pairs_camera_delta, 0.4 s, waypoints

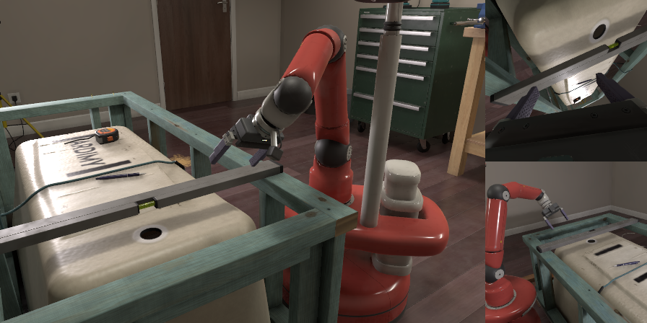R -18 -5 944, -54 58 61, -77 -5 -63, 110. Camera 1036, -1 -93 -38

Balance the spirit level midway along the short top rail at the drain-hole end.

position x=-111 y=+36 z=-8 rotation rx=-40.6 ry=+46.1 rz=+13.4
